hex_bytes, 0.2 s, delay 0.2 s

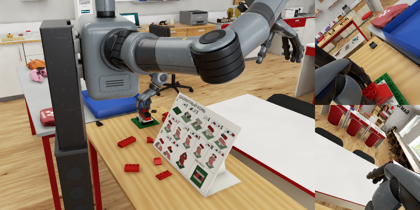R 382 226 887, 1 100 0, 95 -1 30, 96, tips 17 -13 122, 29 106 123, 6 107 125, -18 107 121. L -78 686 1475, 0 100 1, 87 0 49, 25, tips 16 -24 123, 25 -65 125, 6 -66 124, -13 -42 57. Base. Camera 760, 0 40 91, 100 0 0

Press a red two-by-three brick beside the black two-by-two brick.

80080080080080080000080080080080080080080080080080080080080080080C800800800E3C800800800800800800800800800800800800800800800
